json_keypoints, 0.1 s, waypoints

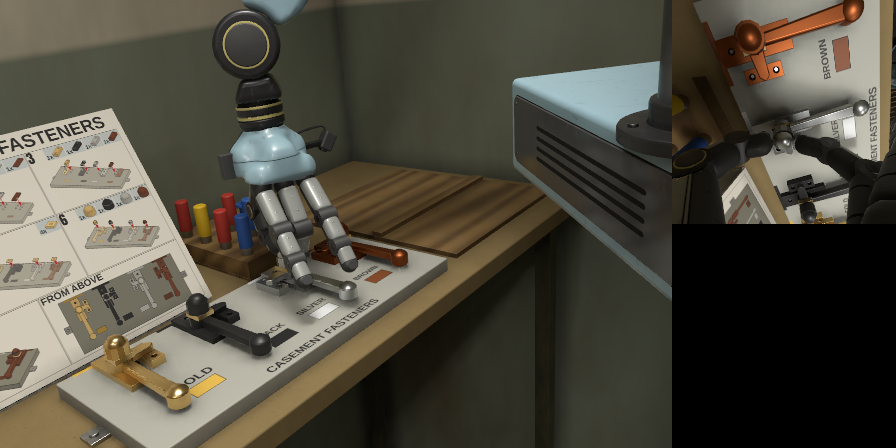R 436 464 61, -6 -3 -100, -89 -44 7, 24, tips 0 -25 158, 30 124 158, 0 23 161, -30 122 159. Base. Camera -372 403 401, 94 -1 -35, -6 -99 -11
{"arm": {"points": [443.2, 467.3, 180.5, 455.7, 473.4, 59.3, 416.0, 453.8, 62.3], "thumb": [0.0, -25.2, 157.7], "index": [30.3, 123.7, 157.7], "middle": [0.0, 22.6, 160.5], "ring": [-30.3, 122.1, 159.4]}, "base": [0.0, 0.0, 0.000]}

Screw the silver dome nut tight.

{"arm": {"points": [437.6, 471.4, 180.0, 440.0, 480.6, 59.0, 430.1, 446.4, 61.5], "thumb": [0.0, -20.7, 157.7], "index": [30.3, 124.4, 157.4], "middle": [0.0, 17.5, 159.9], "ring": [-30.3, 124.9, 156.6]}, "base": [0.2, 0.1, 0.000]}
